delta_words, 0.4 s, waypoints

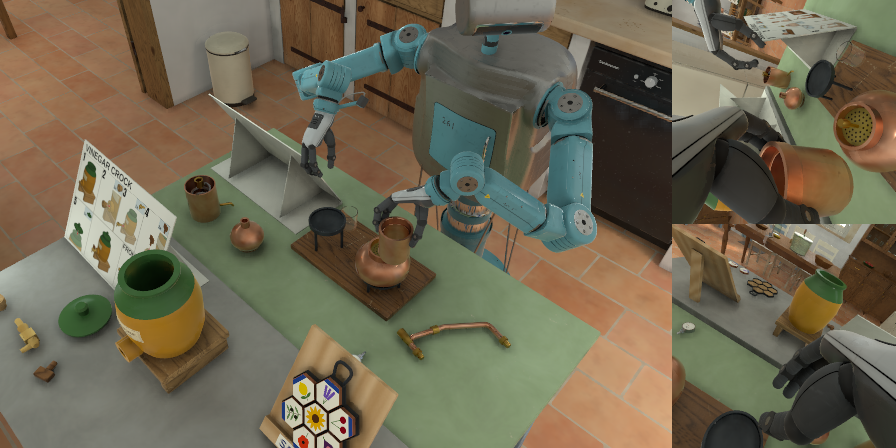R -29 903 1107, 19 96 -19, -69 -1 -72, 28, tips 15 25 124, 22 69 125, 4 68 125. L 138 912 886, -26 90 -34, 78 0 -62, 66, tips 16 -6 124, 21 -87 125, 4 -88 126. Base. Camera 1184, 0 71 71, 100 0 0

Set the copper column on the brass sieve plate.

R right 0 tipnear 1 tipright 1 open 1t500500500m500500500 L left 19 down 16 away 72 tipaway 1 cw 6 close 14t501481498i499513499m500506500 B500500500
